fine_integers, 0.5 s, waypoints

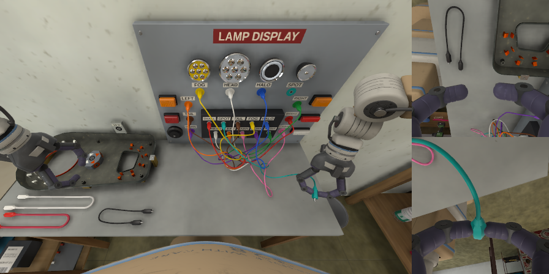R 255 -327 997, -39 9 -92, -37 -92 7, 9, tips 0 -15 129, 0 11 129. L 295 349 1070, 4 -29 -96, 99 13 0, 26, tips 0 22 130, 0 -21 131. Base. Head 0 50. Camera 92 1 1471, 64 0 -77, 0 -100 0
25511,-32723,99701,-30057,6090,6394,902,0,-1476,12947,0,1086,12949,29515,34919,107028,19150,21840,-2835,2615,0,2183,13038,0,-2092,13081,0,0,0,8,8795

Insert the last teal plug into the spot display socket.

29733,-31484,104114,-24891,16155,5289,0,0,-592,12388,0,-114,12340,29527,34896,107037,19149,21836,-2836,2638,0,2177,13039,0,-2133,13086,-2,0,0,13,8793
